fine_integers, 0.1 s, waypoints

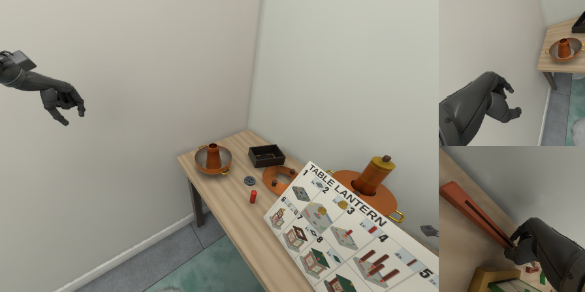R 348 -700 33, -47 -16 -87, 48 -87 -10, 7, tips 15 30 124, 15 62 126, 6 43 71, -10 40 63, -21 39 57. L 433 535 430, 0 0 -100, -100 0 0, 24, tips 15 -20 125, 15 -73 125, 6 -43 74, -10 -40 66, -22 -39 60. Base. Camera 80 17 660, 78 16 -61, 20 -98 0
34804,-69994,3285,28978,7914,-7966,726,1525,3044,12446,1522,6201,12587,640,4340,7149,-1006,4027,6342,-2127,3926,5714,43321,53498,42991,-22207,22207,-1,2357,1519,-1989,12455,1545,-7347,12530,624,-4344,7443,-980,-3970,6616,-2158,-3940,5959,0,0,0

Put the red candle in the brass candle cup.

35216,-69810,8281,29020,7974,-8102,0,1588,3484,12349,1526,5864,12503,632,4319,7159,-1013,4038,6426,-2101,3923,5699,43278,53568,42979,-22224,22224,-3,2307,1520,-2008,12454,1515,-7376,12544,588,-4307,7367,-990,-3986,6594,-2139,-3951,5912,-17,7,-1
